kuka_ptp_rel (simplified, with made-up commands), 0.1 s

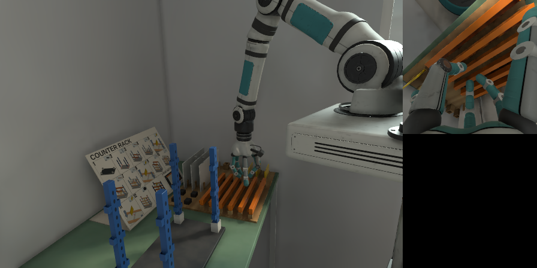R joints 11 47 117 0 16 -32, 488 -80 921, 0 0 -100, 93 36 0, 28, tips 0 -24 146, 113 -36 129, 12 17 147, -13 17 147, -112 -36 130. Torso joints 874. Base. Camera -92 719 1368, 69 -67 -26, -71 -71 -5

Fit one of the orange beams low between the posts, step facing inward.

PTP_REL {A1 0.47, A2 0.59, A3 -0.61, A4 -0.05, A5 0.13, A6 -0.41}
GRIP(27.6)
SET_thumb({thumb_x 0.0, thumb_y -2.1, thumb_z 1.1})
SET_index({index_x 0.9, index_y -0.6, index_z -0.5})
SET_middle({middle_x 1.9, middle_y 2.2, middle_z 0.5})
SET_ring({ring_x -0.9, ring_y 1.7, ring_z 0.5})
